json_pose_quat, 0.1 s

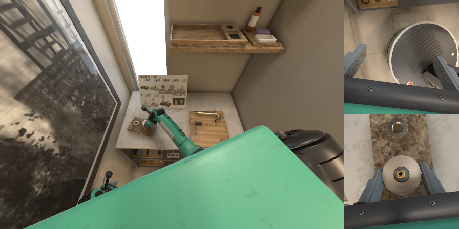R 642 -30 830, 37 44 -82, 77 -63 1, 57. L 279 200 829, 18 -35 -92, -66 -74 15, 110. Base. Head -23 54. Camera 120 -28 1622, 54 -22 -81, -39 -92 0
{"right": {"position": [0.642, -0.030, 0.830], "rotation": [0.125, -0.862, -0.409, -0.272], "gripper": 0.057}, "left": {"position": [0.279, 0.200, 0.829], "rotation": [0.136, 0.920, -0.337, 0.149], "gripper": 0.110}, "base": [0.000, 0.000, 0.000], "head": [-0.396, 0.950]}

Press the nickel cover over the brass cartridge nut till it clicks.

{"right": {"position": [0.642, -0.029, 0.823], "gripper": 0.045}, "left": {"rotation": [0.135, 0.920, -0.338, 0.149]}, "head": [-0.394, 0.949]}
